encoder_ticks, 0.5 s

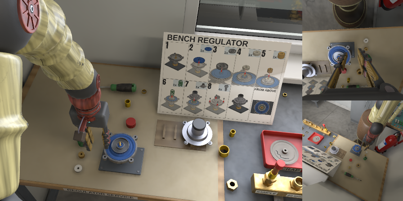R joints -1 -2 42 114 -1 25 5, 425 7 138, 1 -1 -100, 6 100 -1, 37. Torso joints 253. Camera -37 -179 950, 61 4 -79, 7 -100 1
2034,2031,2521,3344,2039,2337,2107,37,253

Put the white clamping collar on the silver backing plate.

1908,2067,2567,3342,2047,2259,2225,37,253
